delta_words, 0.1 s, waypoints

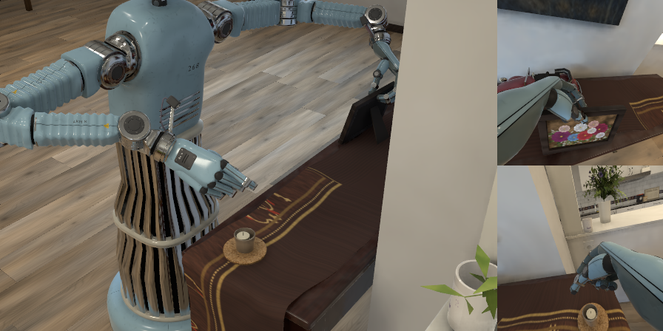R -29 680 1038, 58 64 50, 65 0 -76, 13, tips 17 63 127, 16 116 128, 7 69 82, -9 63 72, -20 61 62. L 359 737 1558, -64 69 -34, -68 -29 68, 14, tips 16 -73 127, 24 -103 127, 6 -104 127, -11 -102 122, -28 -104 106. Camera 875, -1 53 85, 100 2 0

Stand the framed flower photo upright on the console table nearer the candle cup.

R left 1 near 1 open 1t500499500i500500500m500500501r500500499l500500500 L up 1 near 1 tipnear 1 close 14t501490497i499507498m500503499r500502500l500500500
